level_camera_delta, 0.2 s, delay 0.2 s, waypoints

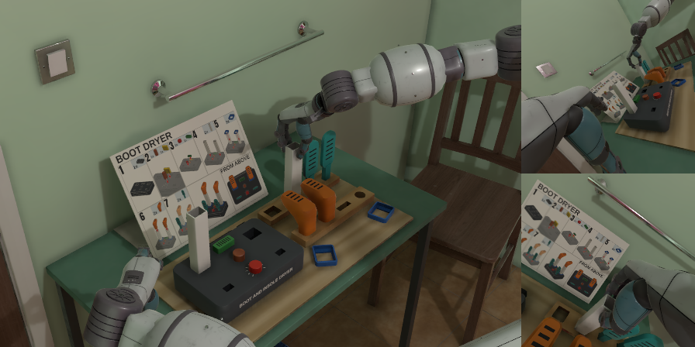R 90 982 1514, -3 100 4, -71 -5 70, 27, tips 22 34 153, 30 81 154, 6 80 155. L -220 971 945, 0 91 42, 0 42 -91, 119, tips 22 14 152, 30 -130 154, 6 -130 154. Base. Camera 1183, 0 58 82, 100 0 0

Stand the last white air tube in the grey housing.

R500478500500500500484t502525492i499485495m500490496 L500500500 B500500500
